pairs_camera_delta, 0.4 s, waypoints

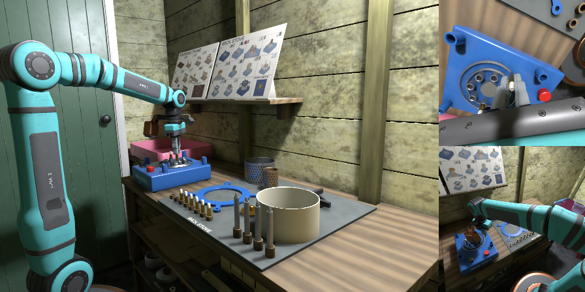R -184 23 1225, 4 98 18, -31 18 -93, 11. Camera 391, -4 -98 -18

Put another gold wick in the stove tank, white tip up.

position x=-13 y=-25 z=+102 rotation rx=-0.3 ry=-11.3 rz=-1.8 grip=-3
